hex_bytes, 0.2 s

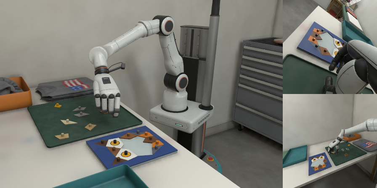R -124 521 1115, 2 100 -7, 35 -7 -93, 6, tips 24 47 154, 25 86 157, 9 62 104, -14 58 92, -31 57 82. Base. Camera 575, 0 35 94, 100 -1 0

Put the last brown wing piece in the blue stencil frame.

7D45268037FE8077DEF468008008008008008008007FF80C8007FA81080480080D800800800
